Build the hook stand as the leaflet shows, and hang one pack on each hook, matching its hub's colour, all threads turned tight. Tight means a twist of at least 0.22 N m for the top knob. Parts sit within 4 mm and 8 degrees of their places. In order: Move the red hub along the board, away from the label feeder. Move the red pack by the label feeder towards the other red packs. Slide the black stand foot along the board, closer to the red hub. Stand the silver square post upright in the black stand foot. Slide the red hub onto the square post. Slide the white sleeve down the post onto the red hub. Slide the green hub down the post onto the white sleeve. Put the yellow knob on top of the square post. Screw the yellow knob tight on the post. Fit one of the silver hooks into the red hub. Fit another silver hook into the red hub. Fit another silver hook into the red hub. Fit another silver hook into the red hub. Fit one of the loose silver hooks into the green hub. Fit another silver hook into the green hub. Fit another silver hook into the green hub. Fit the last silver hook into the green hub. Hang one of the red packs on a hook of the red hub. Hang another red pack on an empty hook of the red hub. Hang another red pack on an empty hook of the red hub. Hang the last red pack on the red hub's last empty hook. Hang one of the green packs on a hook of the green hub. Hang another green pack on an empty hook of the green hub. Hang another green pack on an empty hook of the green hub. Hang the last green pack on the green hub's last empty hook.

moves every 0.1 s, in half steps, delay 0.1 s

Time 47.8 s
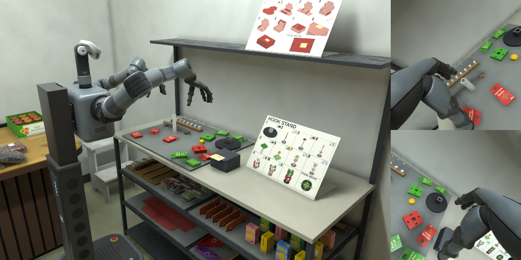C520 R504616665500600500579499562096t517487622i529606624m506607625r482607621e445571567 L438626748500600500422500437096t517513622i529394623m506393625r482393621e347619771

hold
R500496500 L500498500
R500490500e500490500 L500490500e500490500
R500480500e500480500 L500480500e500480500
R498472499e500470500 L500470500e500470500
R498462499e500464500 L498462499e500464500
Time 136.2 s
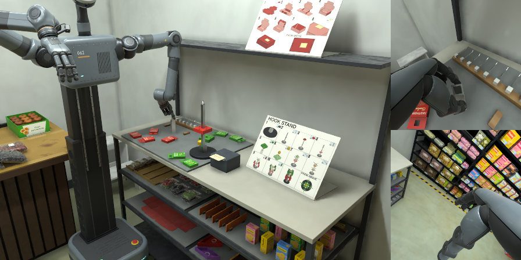C520 R386555538500600500567499426096t517487622i529606623m506607625r482607621e284511591 L461672773543590503532489406017t517477624i525432625m506456575r487460566e466545752

Lt500495500i500506500
Lt500495500i500506500
Lt500499499i500502499
Lt501490497i499510496m500500498r500500499
L500496500t502481494i499518492m500500497r500500497
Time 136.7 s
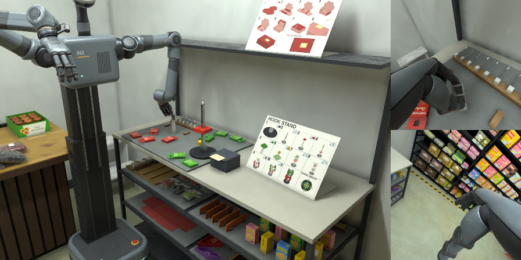C520 R386555539500600500567499426096t517487622i529606623m506607625r482607621e284511591 L461672773543590503532488406011t517474624i525437625m506456575r487460566e466544752

L500482500t503475492i498524490
L500466500m500500497r500500497
L500458500499498502500m500500497r500500497
L498454499496490502500m500500497
L502454487485468506500t506476492m500500497r500500497
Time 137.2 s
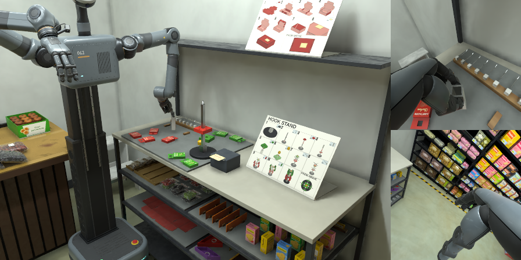C520 R386555539500600500567499426096t517487622i529606623m506607625r482607621e284511591 L461665773542591504533488407008t514472623i525439625m506456570r487460562e460534757

L509456472474448511500
L519460454467438511500t507477492m500500497r500500497
L525462439461436509500
L532462427458436506500m500500497r500499498
L538460419459438505500
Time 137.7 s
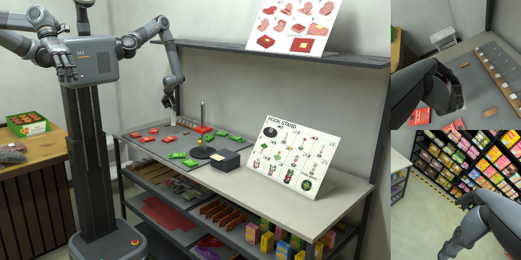C520 R386555539500600500567499426096t517487622i529606623m506607625r482607621e284511591 L464654762534594498575471440008t515472623i525439625m506456566r487459558e444520765

L544460413458440503500
L548462411457440501500m500499498r500499499
L551462411458440499500
L556462412460442497500
L559460414461444496500
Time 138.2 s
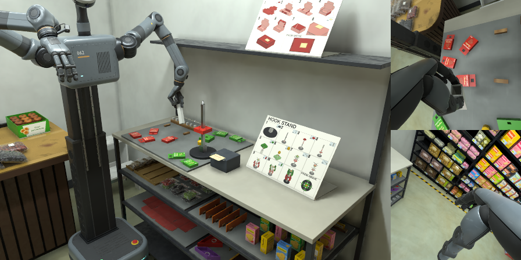C520 R386555539500600500567499426096t517487622i529606623m506607625r482607621e284511591 L477643738539590483592461502008t515472623i525439625m506455563r487458557e438520768

L562460417462444494500
L565458419465444494500
L567458423466444495500t507477492r500499500
L571456428468442493500
L575454433468440493500
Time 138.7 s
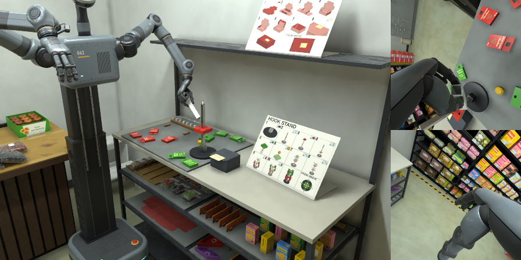C520 R386555539500600500567499426096t517487622i529606623m506607625r482607621e284511591 L495631716554582479573466559008t515472623i525439625m506455563r486457557e436523770

L578450438469438495500
L582448444470436497500
L583444449470434497500
L581444458470430500500
L575446469472430504500
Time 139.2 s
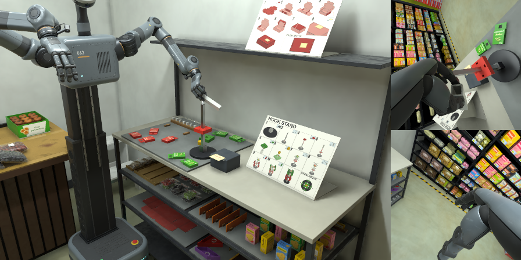C520 R386555539500600500567499426096t517487622i529606623m506607625r482607621e284511591 L518617702565575493525487596008t516472623i525439625m506455563r486457557e437528771

L568448476474430508500
L561450485475432514500
L552452491474432521500e526476479
L540456497474434525500e523464475
L526460499475438531500e516466479
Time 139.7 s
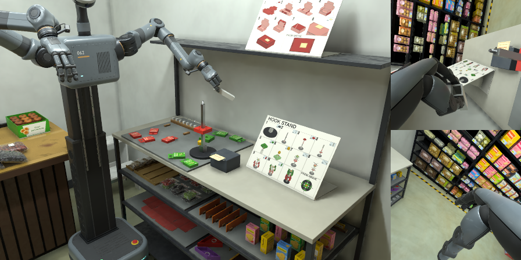C520 R386555539500600499567499426096t517487622i529606623m506607625r482607621e284511591 L534604699552584513462509592008t516472623i525439625m506455563r486457557e442524768

L508462499471444539500
L490464497469450545500
L475466494470458547500
L462468487469466549500e489498504
L450468480463476553500e487508510
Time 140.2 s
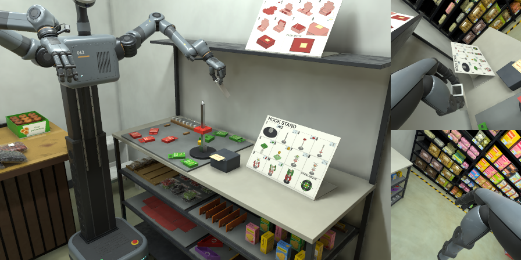C520 R386555538500600500567499426096t517487622i529606623m506607625r482607621e284511591 L531595698510599503422506562008t516472623i525439625m506455563r486457557e442519766

L443468475458482556500t507477492i498524489e488512513
L449476475463490550500
L463486480470496537500
L481496488482498521500
L494500495
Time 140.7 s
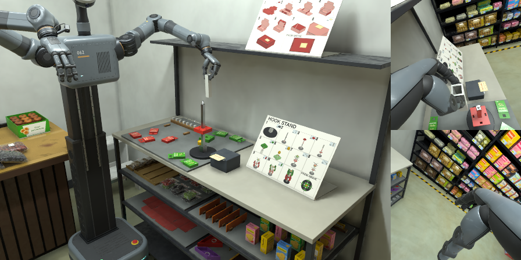C520 R386555539500600500567499426096t517487622i529606623m506607625r482607621e284511591 L517589691472591471416490553009t518472623i525439625m506455563r486457557e440522768

L498500499500500503500
hold
L500500500
hold
L490504493
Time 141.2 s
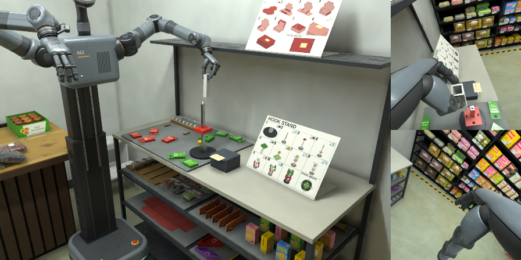C520 R386555539500600500567499426096t517487622i529606623m506607625r482607621e284511591 L517589690470591470416489553009t518472623i525439625m506455563r486457557e440522768

L477506480500500497500
L473506475
L475504477500500497500
L484508485
L494514495
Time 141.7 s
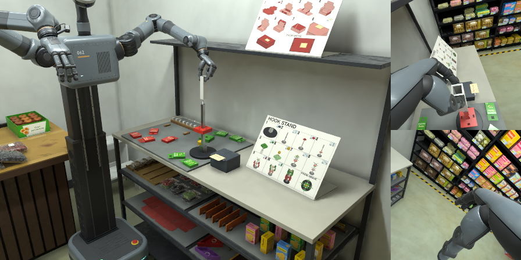C520 R386555539500600500567499426096t517487622i529606623m506607625r482607621e284511591 L512590685471591471416491553009t518472623i525439625m506455563r486457557e439521768

L502522501
L502528501
L502526501
L499522502
L497518500t504477492
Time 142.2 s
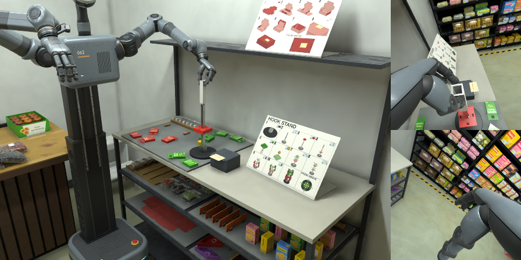C520 R386555539500600500567499426096t517487622i529606623m506607625r482607621e284511591 L512597685471591470416491553009t518472623i525439625m506455563r486457557e441521767

L498514499
hold
hold
hold
L499522502
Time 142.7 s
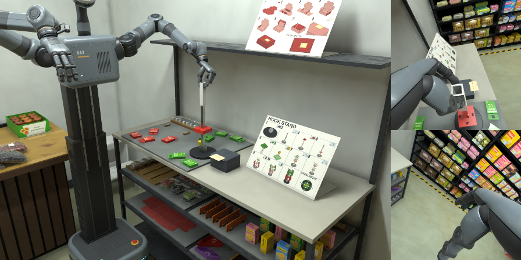C520 R386555539500600500567499426096t517487622i529606623m506607625r482607621e284511591 L512599685471591470416491553009t517472623i525439625m506455563r486457557e441521767

L499546502
L500566500
L501576498
L500580500
L500580500
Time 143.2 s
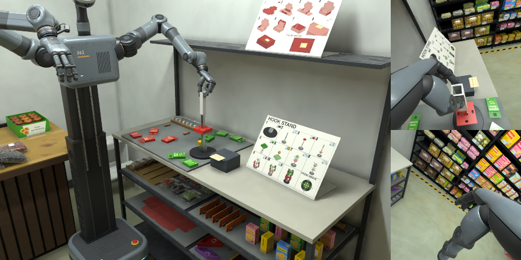C520 R386555538501600500567499426096t517487622i529606623m506607625r482607621e284511591 L512616685471591471416490553009t517472623i525439625m506455563r486457557e449523763

L500576500
L497568500
L499550502
L499532502
L499514502
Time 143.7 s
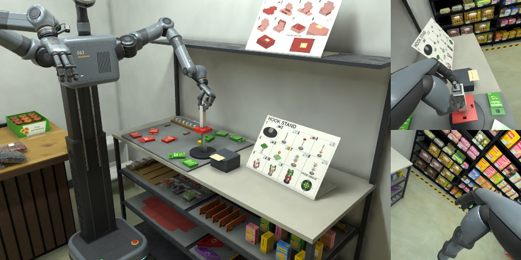C520 R386555539500600500567499426096t517487622i529606623m506607625r482607621e284511591 L511632685471591471416491553009t517472623i525439625m506455563r486457557e457527758

hold
hold
hold
hold
Lt504482495i499518493
Lt501494499i499506498
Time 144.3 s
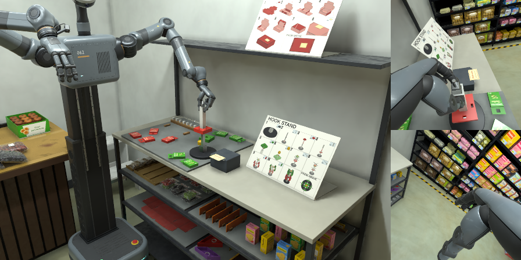C520 R386555539500600500567499426096t517487622i529606623m506607625r482607621e284511591 L511632685471591470416491553009t517472623i525439625m506455563r486457557e457527758

Lt500501500i500499500
Lt500501500i500499500
Lt500502500i500499500
L503500500t500502500i500498500
Lt500505500i500493500m500500502r500501501
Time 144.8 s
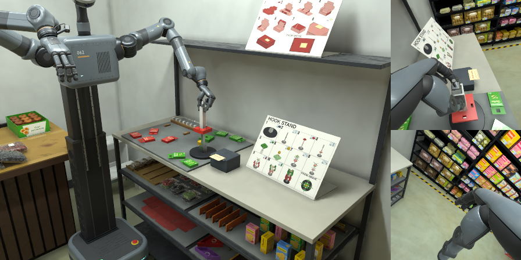C520 R386555539500600500567499426096t517487622i529606623m506607625r482607621e284511591 L511633685471591471416491553013t517475623i525436625m506455563r486457557e457527758

Lt500511500i501487500m500501505r500501505
L500500500t500515500i501484500m500500506r500503507
Lt500517500i501483500m500500506r500502507
Lt500517500i501483500m500500506r500501505
Lt501515501i502483500m500501505r500500503
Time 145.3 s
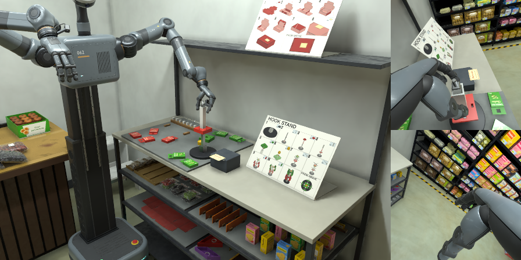C520 R386555539500600500567499426096t517487622i529606623m506607625r482607621e284511591 L512633685471591471416491553043t517494624i527414625m506456571r487460565e457527758

Lt500515499i501487500
Lt500510499i501492500m500500502r500500501
Li501495500
hold
Li500498500
hold
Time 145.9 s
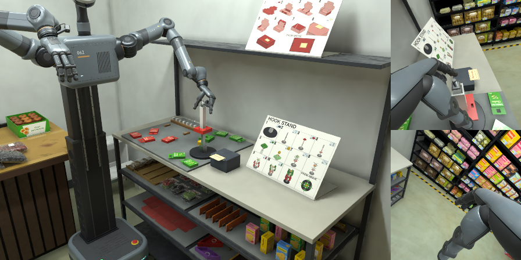C520 R386555539500600500567499426096t517487622i529606623m506607625r482607621e284511591 L512633685471591471416491553066t516509623i529399625m506456575r487460566e457527758

hold
hold
L502498501
L512490511
L523482522
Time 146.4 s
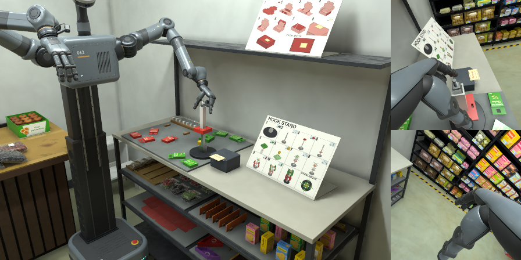C520 R386555539500600500567499426096t517487622i529606623m506607625r482607621e284511591 L513632686472591471416491553065t516510623i528400625m506456575r487460566e457527758

L530476527
L532474531501500498500
L535474533505498496500
L540480537508494493500
L552496551512488487500
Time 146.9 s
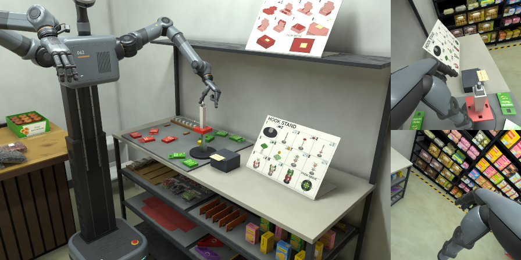C520 R386555539500600500567499426096t517487622i529606623m506607625r482607621e284511591 L522626695475593472414492551065t517510623i528400625m506456575r487460566e454526760

L558512563514486481500
L543518552510490483500
L528522536507494488500
L520524527504496491500
L518522526503496492500
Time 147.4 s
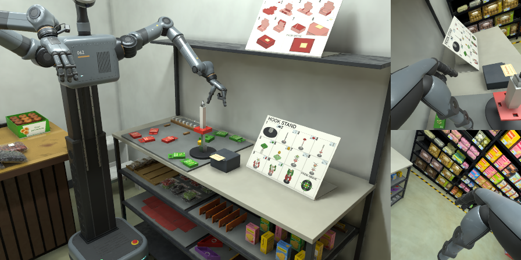C520 R386555539500600500567499426096t517487622i529606623m506607625r482607621e284511591 L533630707489597480410499543065t517510623i528400625m506456575r487460566e456526759

L519520529503496492500e502512504
L515518526503498492500e501520508
L510512517e498514506
L504512515500500497500e501514506
L503512512500500497500e498514506
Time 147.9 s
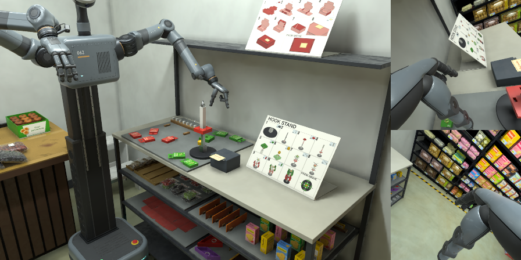C520 R386555539500600500567499426096t517487622i529606623m506607625r482607621e284511591 L536635713494598481409502542065t517510623i528400625m506456575r487460566e456530759

L506508512e502506497
L504510515501500498500e510494490
L497518508e514496485
L495522504498500499500e514500485
L500518507500500497500
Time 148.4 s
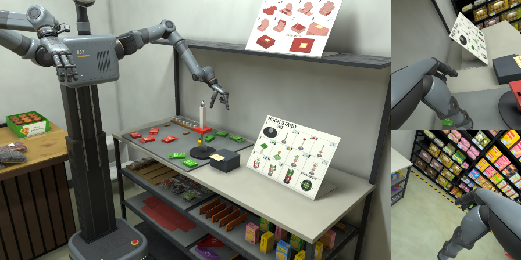C520 R386555539500600500567499426096t517487622i529606623m506607625r482607621e284510591 L536639715495598480409504542065t517510623i528400625m506456575r487460566e458530757

L502514511
L502512511502498497500
L502512511e505506496
L503512510500500497500e505506496
L498526519e510510497
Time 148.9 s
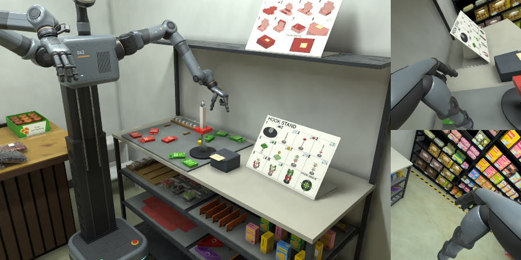C520 R386555539501600500567499426096t517487622i529606623m506607625r482607621e284511591 L537643718498598481409506542065t517510623i528400625m506456575r487460566e460531756

L490556537497502498500e521524488
L476586552494502501500
L462604561492504504500
L455602561492504507500
L455588554493504510500
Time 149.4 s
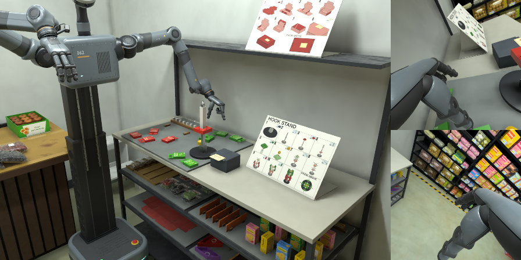C520 R386555539501600500567499426096t517487622i529606623m506607625r482607621e284511591 L530662730495597476411506544065t517510623i528400625m506456575r487460567e467542750

L452586551493502512500
L455584544495502514500e507580488
L462576534496502515500e499576492
L473558523498500513500e498562493
L488536509498500509500
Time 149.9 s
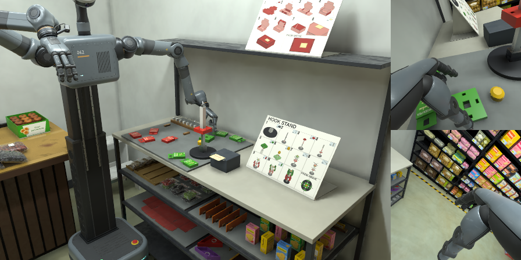C520 R386555539501600500567499426096t517487622i529606623m506607625r482607621e284511591 L519683740482594472411497546065t517510623i528400625m506456575r487460567e469562747

L498514503
hold
hold
hold
hold
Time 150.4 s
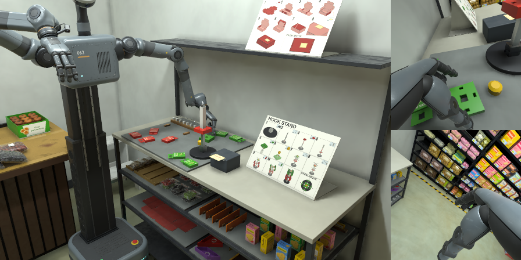C520 R386555538501600500567499426096t517487622i529606623m506607625r482607621e284511591 L519685740481594471411496546065t517510623i528400625m506456575r487460567e469564746

L502516501t500496501i500500499
L502532501502500501500t500492501i500503500
L500538500i500503500
L500536500t500495500i500500499
L499532502t500497500i500497498
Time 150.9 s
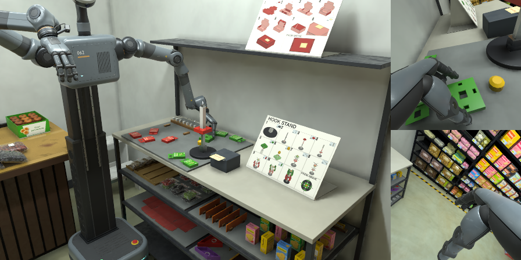C520 R386555539500600500567499426096t517487622i529606623m506607625r482607621e284511591 L519692741480594472411495546054t517502624i528407627m506456575r487460567e468572744

L499526502t500496500i500496498
L500514500t500496500i501492498
Lt500496500i501491498
Lt500501500i501494499
Lt500492500i500506501m500500499r500500499
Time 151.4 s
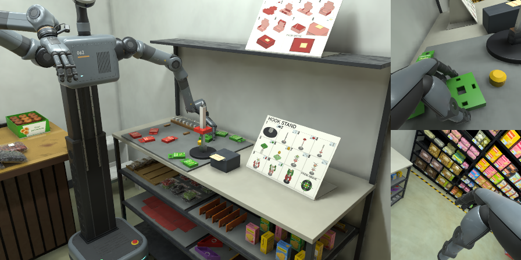C520 R386555539501600500567499426096t517487622i529606623m506607625r482607621e284511591 L519696741480594472411495546053t517498624i528400625m506456575r487460566e467577743

Lt501482500i499519503m500500497r500500497
Lt501474499i498524502
Lt502475499m500500497r500500497
Lt502473498i499517500m500500497r500500497
Lt503473498i499516500m500500497
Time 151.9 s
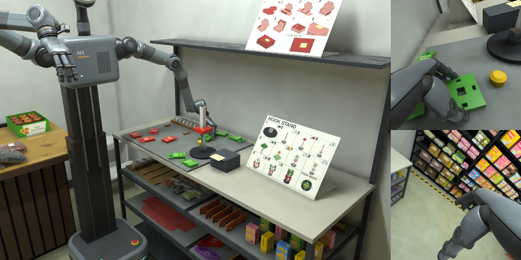C520 R385555538501600500567499426096t517487622i529606623m506607625r482607621e284511591 L519695741481594472411495546048t515497624i527410628m506456571r487460563e467577743

L500494500t504474499i499516500m500500497r500500497
L500478500i499516500m500500497r500500497
L501462498t505472498i499515500m500500497
L500454500i499515500m500500497r500499497
L484454495500516500500
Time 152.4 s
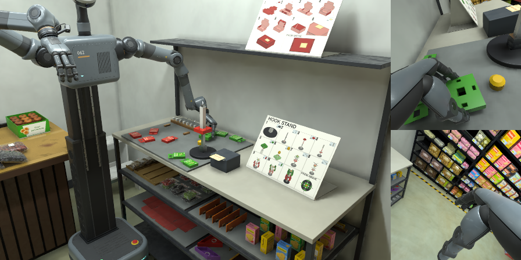C520 R386555539500600500567499426096t517487622i529606623m506607625r482607621e284511591 L519689741481594472411495546048t515497624i527411628m506456566r487459559e468568745

L457456491500540500500t504473499i499515500m500500497
L432460484500554500500t504474499i499515500m500499498r500499499
L415462474500558503500
L405464467500556503500t505472498i499515500r500499499
L403464463499556502500
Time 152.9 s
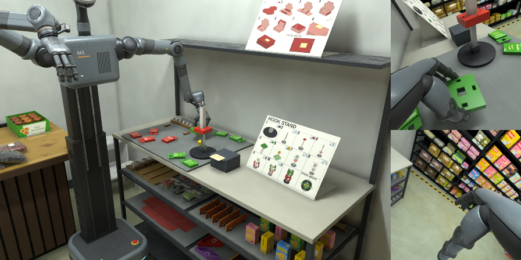C520 R386555539500600499567499426096t517487622i529606623m506607625r482607621e284511591 L501678735471594485440494580048t515497624i527411628m506455563r486458556e468553750

L404462461499556502500e485454524
L407460458499556502500
L408458456499558502500t504474499i499515500
L414454451499560502500
L418450446500562503500
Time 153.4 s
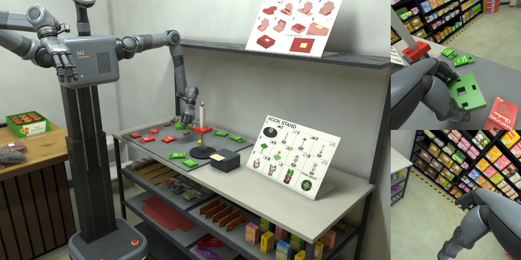C520 R386555539500600499567499426096t517487622i529606623m506607625r482607621e284511591 L476668724467594502489494599048t516497624i527411628m506455563r486457556e463540755

L423444443498564503500t503472498i499515500
L429440442498566503500
L437436438499570502500
L449432437499572502500
L464432438499570504500
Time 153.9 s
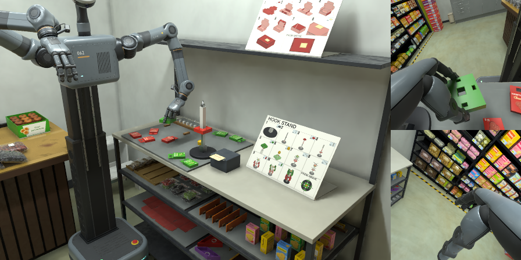C520 R385555539500600499567499426096t517487622i529606623m506607625r482607621e284511591 L459651708474594520549495587048t515497624i527411628m506455563r486457556e460533756

L477432438499570504500t505473499i499515500
L491430436500572503500
L509430434502572501500
L526430435502572501500
L541432438502570501500e547512427
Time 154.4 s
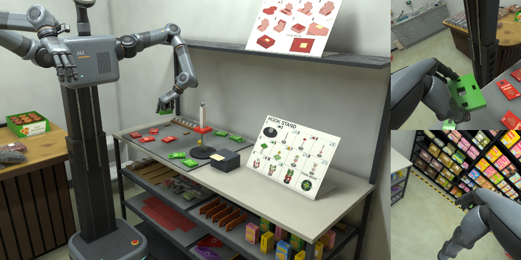C520 R386555539500600499567499426096t517487622i529606623m506607625r482607621e284511591 L459633692490594532592496539048t516497624i527411628m506455563r486457556e468536747

L553436439502568501500
L567442443502564501500
L577448450503562500500
L584454458501558498500e524498428
L589460464501556498500e517492433
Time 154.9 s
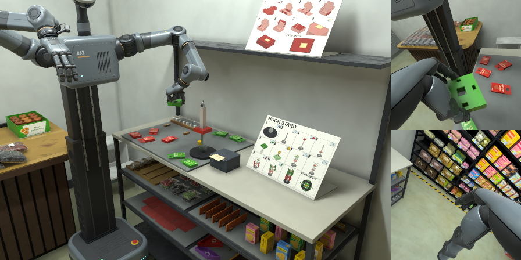C520 R386555538500600500567499426096t517487622i529606623m506607625r482607621e284511591 L475619679508594533599497486048t517497624i527411628m506455563r486457556e476537731

L592468474500554497500t503472498i499515500
L593476482500552497500
L579484494500544497500
L555492503501534498500
L531498505500522500500
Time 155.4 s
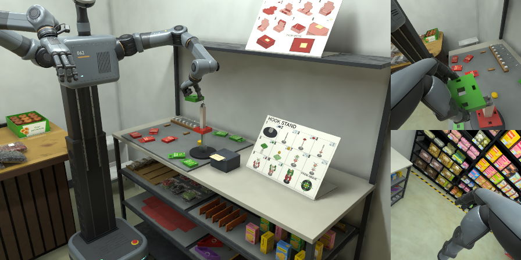C520 R386555538500600500567499426096t517487622i529606623m506607625r482607621e284511591 L500612674523594525581496442048t516497624i527410628m506455563r486457556e479536718

L512500504500510500500
hold
hold
hold
L515502516501500498500
L529504534503502500500
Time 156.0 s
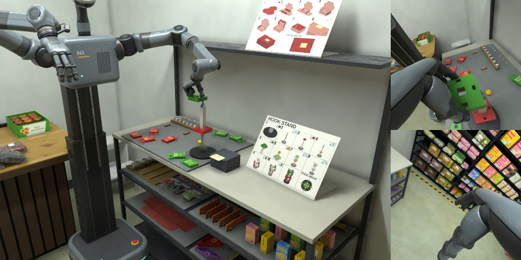C520 R386555538500600500567499426096t517487622i529606623m506607625r482607621e284511591 L502612674524594524578496438048t516497624i527410628m506455563r486457556e479536718

L533504539503502500500
L528504533503502500500
L517510518
L505516504
L500522497
